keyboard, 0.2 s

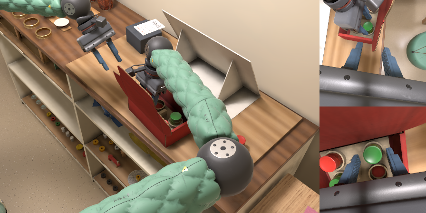R -38 867 843, -21 97 -16, -61 0 80, 53. L -148 732 895, 49 80 -35, -77 21 -60, 40. Base. Camera 939, 1 72 69, 100 -1 0

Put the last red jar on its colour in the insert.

R> d6 r30 s4
